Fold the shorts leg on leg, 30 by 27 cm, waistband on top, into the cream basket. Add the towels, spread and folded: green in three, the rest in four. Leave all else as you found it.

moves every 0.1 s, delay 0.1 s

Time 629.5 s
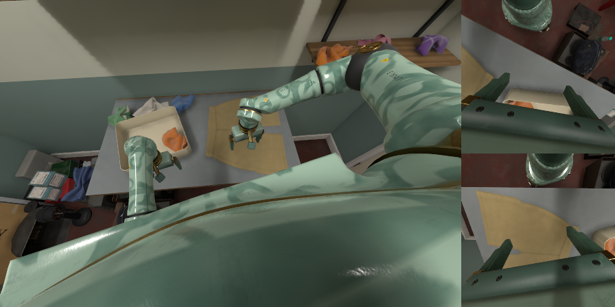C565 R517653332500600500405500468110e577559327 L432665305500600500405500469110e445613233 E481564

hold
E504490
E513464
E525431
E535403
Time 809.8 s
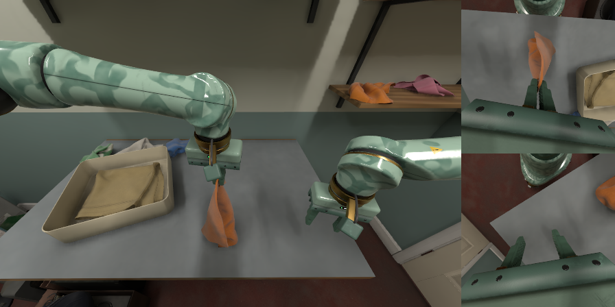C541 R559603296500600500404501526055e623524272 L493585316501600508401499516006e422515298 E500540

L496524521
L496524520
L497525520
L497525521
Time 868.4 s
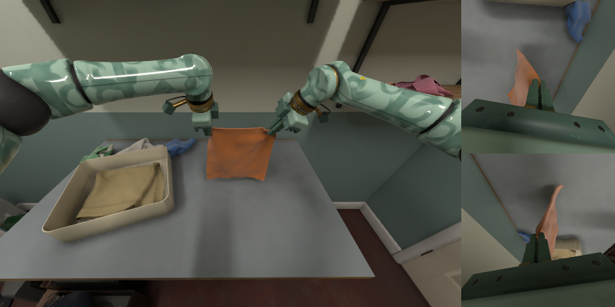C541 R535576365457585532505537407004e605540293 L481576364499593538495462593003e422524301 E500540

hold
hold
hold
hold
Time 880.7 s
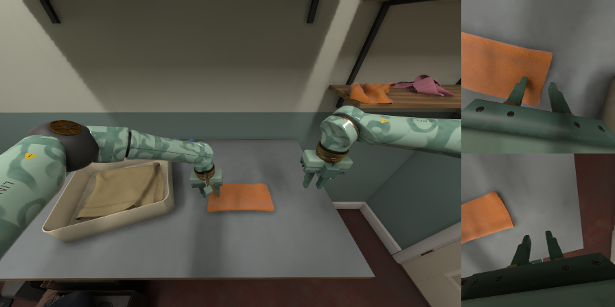C541 R566604328500600500600500493031e619535281 L482637342506600500400506499044e427547305 E500540

Le501501500
hold
hold
hold
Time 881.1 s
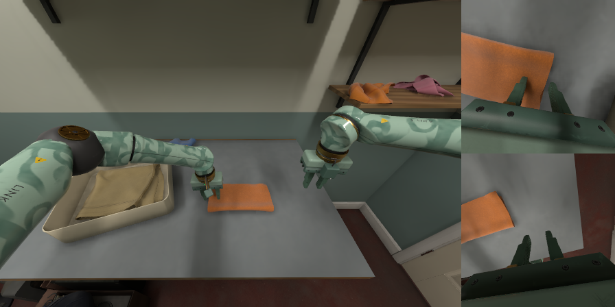C541 R566604328500600500600500493031e619535281 L482641342507600499400507499044e428548305 E500540

L500500500
L500501500
L500502499
L500503499
L500503499
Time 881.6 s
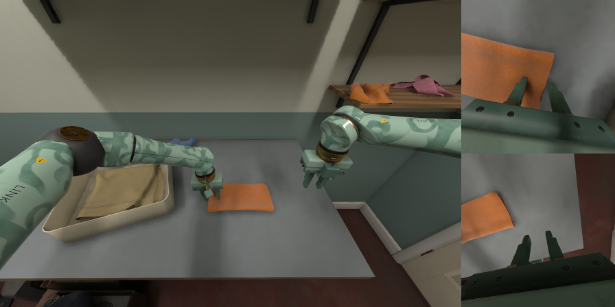C541 R566604328500600500600500493031e619535281 L482642342507600500400507499044e428549305 E500540

L500503500
hold
hold
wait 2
L500502499500500501460
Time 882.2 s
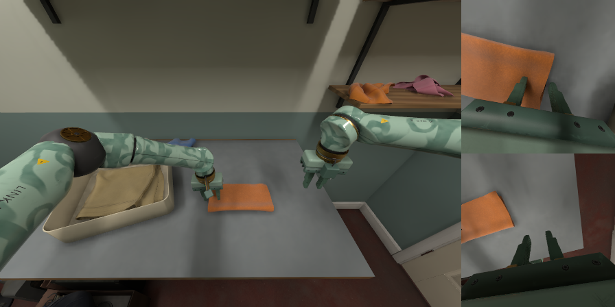C541 R566604328500600500600500493031e619536281 L482642342508600500400508499044e428549305 E500540

L500502499500500501460
L500502499500500500460
L496503500500499501493
hold
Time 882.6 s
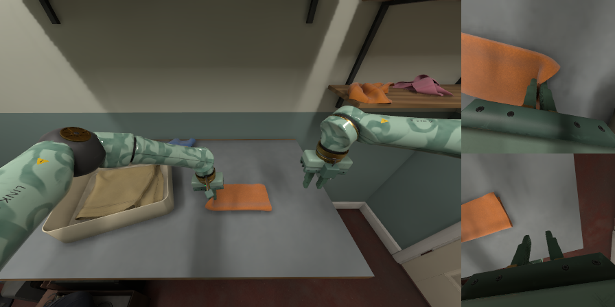C541 R566604328500600500600500493031e619536281 L483642342508600500400508499008e428549305 E500540

hold
hold
hold
hold
L496503499
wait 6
L491500499500501501500
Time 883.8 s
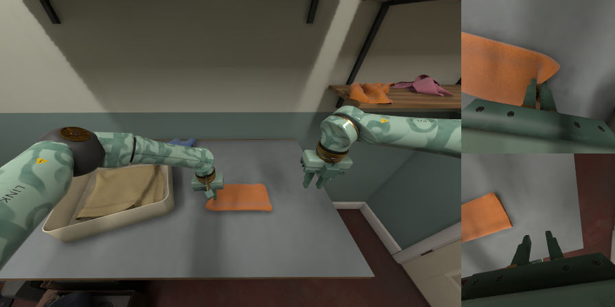C541 R566604328500600500600500493031e619535281 L483642342508600500400508498009e428549305 E500540

L486496499
L481491498500500500500
L478487498500500499500
L475485498
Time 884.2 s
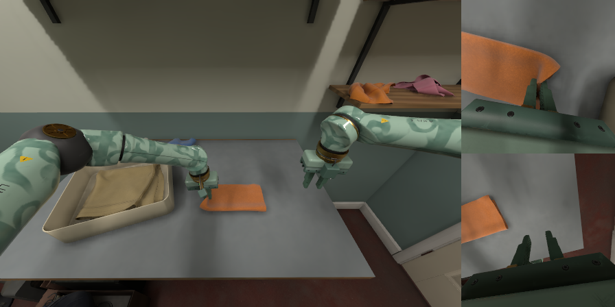C541 R566604328500600500600500493031e619535280 L477639341509600500400509499008e423547304 E500540

L473486498
L474487499
L478487498
L489484499500500502500
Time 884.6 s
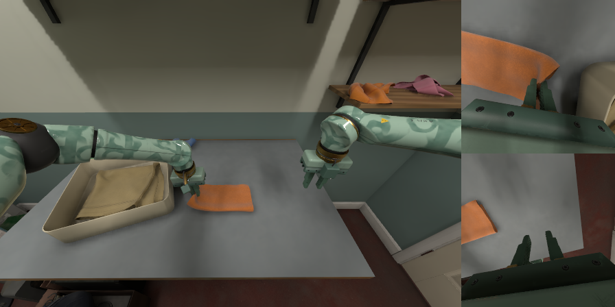C541 R566604328500600500600500493031e619535281 L466633341509600500400509499008e413543301 E500540

L501482499499500504500
L508483499499500504500
L508488499500500503500
L504494500
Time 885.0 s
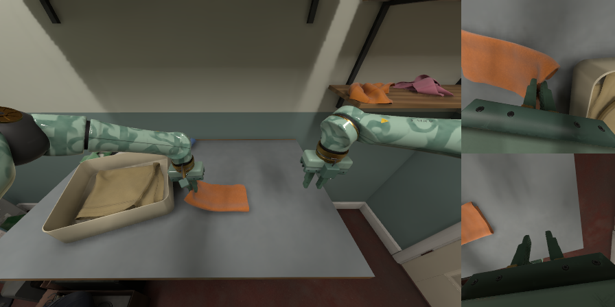C541 R566604328500600500600500493031e619535281 L466626341505600500400505499008e412538300 E500540

hold
hold
hold
L506494499500500503500
L512488499500500505500
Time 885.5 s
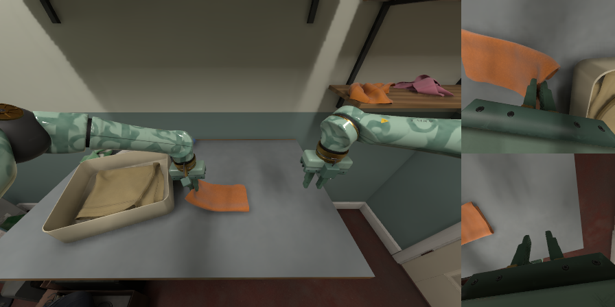C541 R566604328500600500600500493031e619535281 L467626341504600500400504499008e414537301 E500540

L517485500499500507500
L521486500499500508500
L525490500500500509500e539491507
L527496500500500508500e540494505
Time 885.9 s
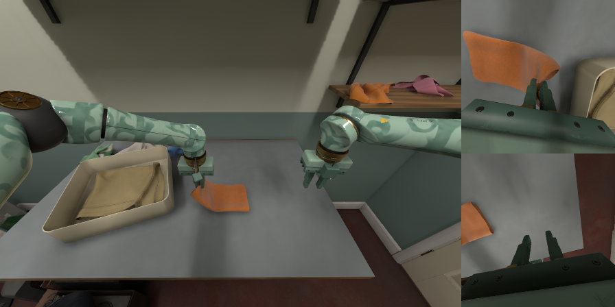C541 R566604328500600500600500493031e619535281 L474620341495600499400495499008e424532303 E500540

L528500500500500507500e536506505
L529501500500501507500e534511503
L528502499500501507500e537511502
L527503499500500507500e537510499
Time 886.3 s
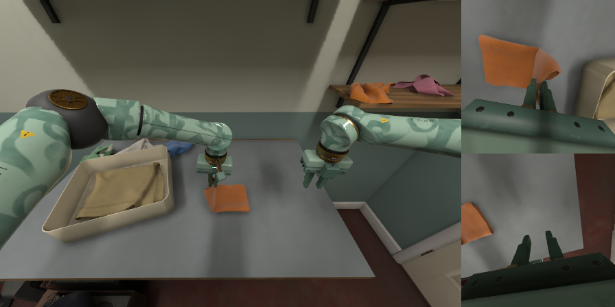C541 R566604328500600500600500493031e619535281 L486619341483599499401483499008e440534305 E500540

L526508499500500508500e537520498
L525512500500500508500e536528496
L523517500501500508500e535534494
L521520500501500507500e536537491
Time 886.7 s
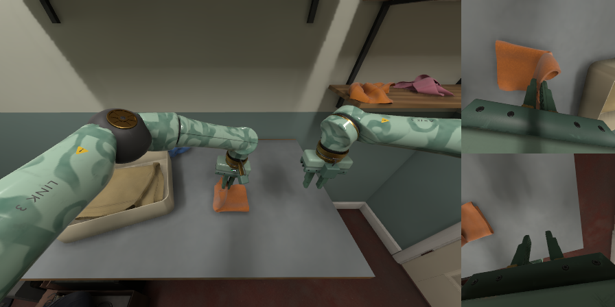C541 R566604328500600500600500493031e619535281 L497622341473596499404473499008e456542305 E500540

L519522500500500505500e533534486
L517522499e529529486
L512519500e521523488
L506514501e513516491
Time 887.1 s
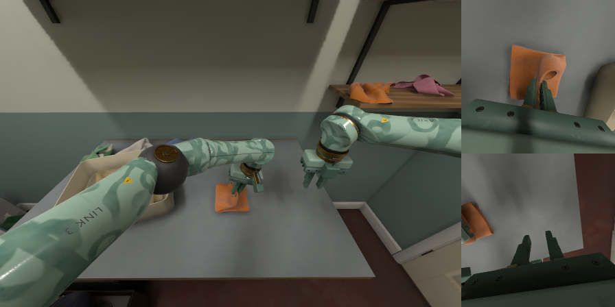C541 R566604328500600500600500493031e619535280 L506631341466594498406466499008e471556299 E500540

L502507500
hold
L500500500
hold
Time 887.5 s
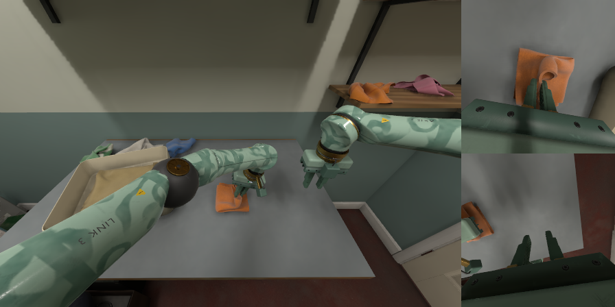C541 R566604328500600500600500493031e619535281 L508635341466594499406466499008e474561297 E500540

hold
L499499500500500500522
hold
L500500499
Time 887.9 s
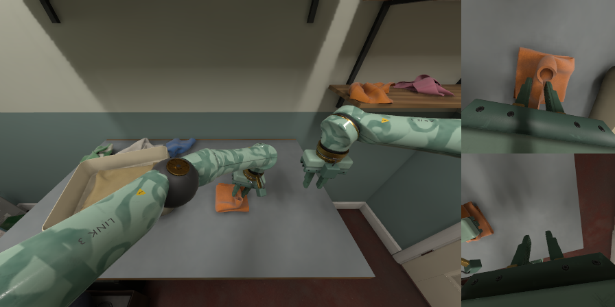C541 R566604328500600500600500493031e619535280 L508635341466594499406466499030e474561297 E500540

hold
hold
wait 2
L504500500501500497500
L508501501501500493500
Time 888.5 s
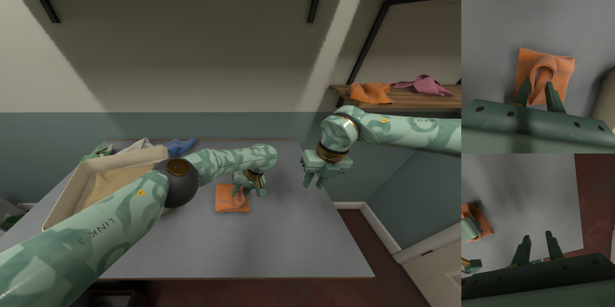C541 R566604328500600500600500493031e619535280 L508635341466594499406466499030e474561297 E500540

L514501501501500488500
L521501500501500485500
L528499500503500485500
L531496500505500486500
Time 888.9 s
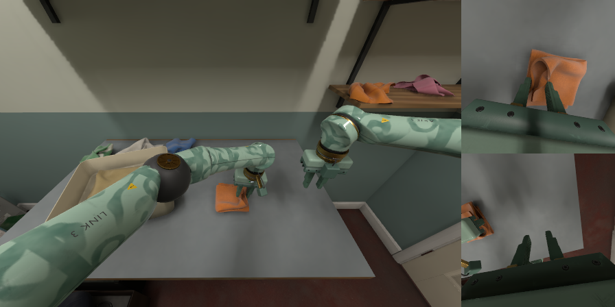C541 R566604328500600500600500493031e619535280 L514636341481598500402481499030e470560299 E500540

L523485499504500489500
L510475498502500492500
L499472498500500495500
L492474497499500497500
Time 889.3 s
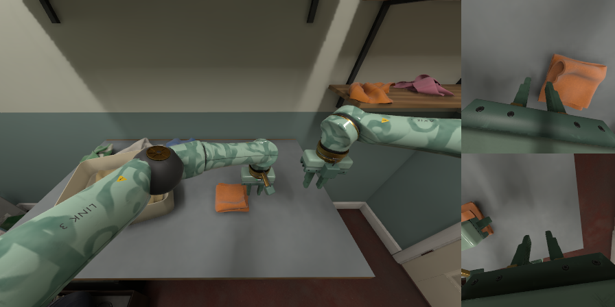C541 R566604328500600500600500493031e619535280 L524630341497600506400497498030e465556301 E500540

L481479496498500499500
L470483495497500500500
L462487494497500500500e461485507
L458491494497500500500e458486504
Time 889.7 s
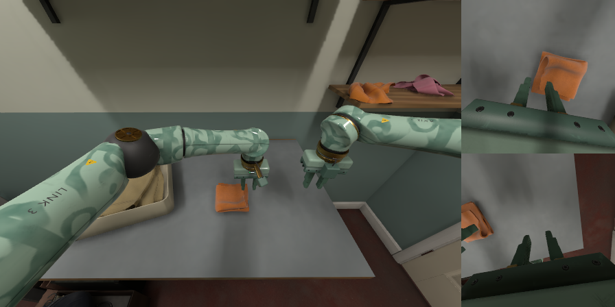C541 R566604328500600500600500493031e619535280 L516621340500600504400500498030e453549305 E500540

L460496496498500499500
L463500499498500498500
L465503502499500498500
L467505505499500498500
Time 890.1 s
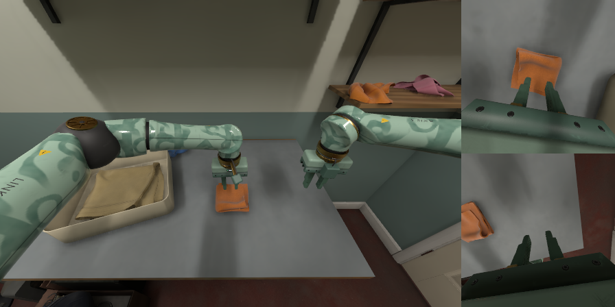C541 R566604328500600500600500493031e619535281 L499619338502600501400502498030e435545306 E500540

L474505505500500498500
L483504503500500499500
L491502501
hold
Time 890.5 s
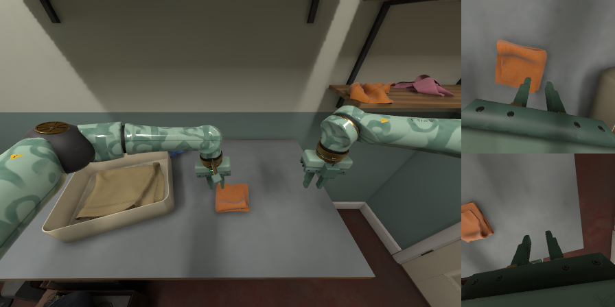C541 R566604328500600500600500493031e619535280 L489621340505600501400505498030e425547304 E500540

hold
hold
L502506500500500499516
L503514501500500498500
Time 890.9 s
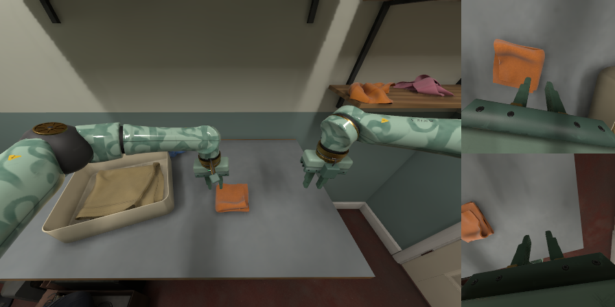C541 R566604328500600500600500493031e619535281 L487622340505600501400505498030e424547304 E500540

L504522501500500496500
L504526501500500496500
L503528501500500497500
L503527501500500498500
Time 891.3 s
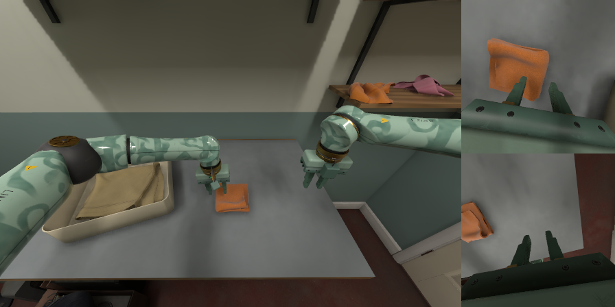C541 R566604328500600500600500493031e619535280 L489632341510600500400510499046e425554304 E500540

L502521501500500498500
L501513501
L500506500
hold
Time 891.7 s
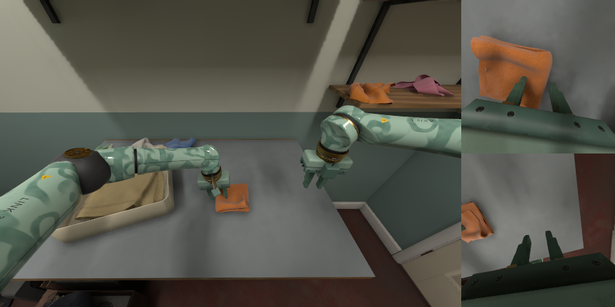C541 R566604328500600500600500493031e619535280 L490640341512599499401512499046e426560303 E500540

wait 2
L500501500
hold
L500502500
hold
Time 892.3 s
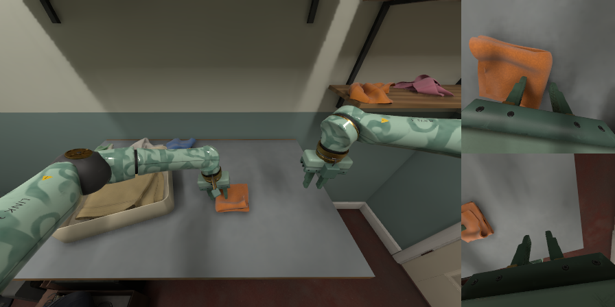C541 R566604328500600500600500493031e619535281 L490640341512599500401512499046e426561303 E500540

hold
L500502500
hold
hold
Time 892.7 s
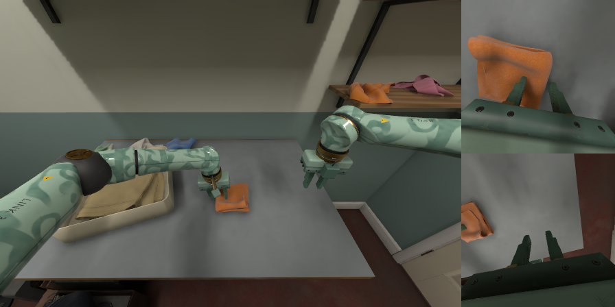C541 R566604328500600500600500493031e619535281 L490641342512599500401512499046e427561303 E500540

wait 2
L500501500500500500460
L500501500500500500460
L499502499500500501490
L498504499500500501495
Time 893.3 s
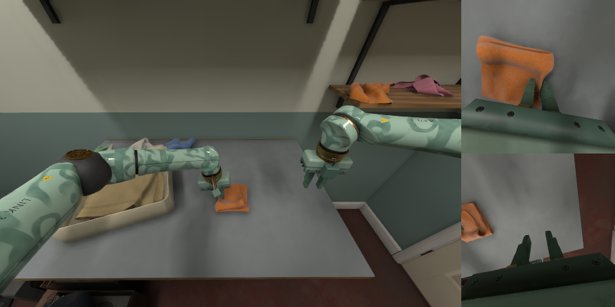C541 R566604328500600500600500493031e619535281 L490640342513599500401513499008e426561303 E500540

L498504499500500501494
L499502499500500501495
L498503499
hold
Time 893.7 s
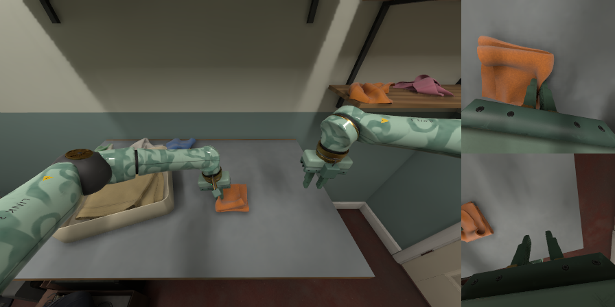C541 R566604328500600500600500493031e619535281 L490640342513599500401513499008e426561303 E500540

hold
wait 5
L496494500500499497500
L493484502500499493500
L490473504501499488500
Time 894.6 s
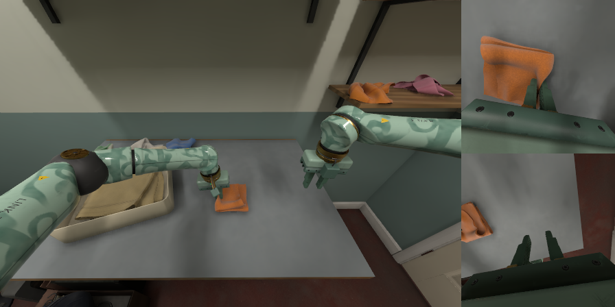C541 R566604328500600500600500493031e619535280 L489638342515599500401515498008e425561303 E500540

L488466505501498485500
L484464507502497487500
L481466509502495489500
L479468511503495491500
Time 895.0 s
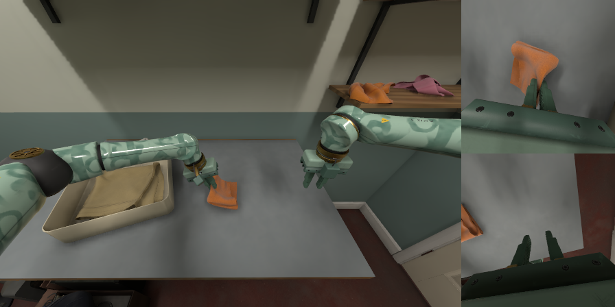C541 R566604328500600500600500493031e619535281 L483625344533594504406533495008e411557299 E500540

L477470513503495491500
L476472514503494491500
L474473515503494491500
L473475515504494493500
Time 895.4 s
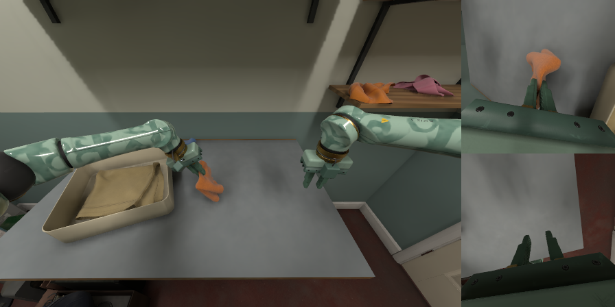C541 R566604328500600500600500493031e619535280 L473612350545589511412546489008e399554293 E500540

L472477515504494495500
L472479516503494496500
L471480517503494496500
L469482518503494497500
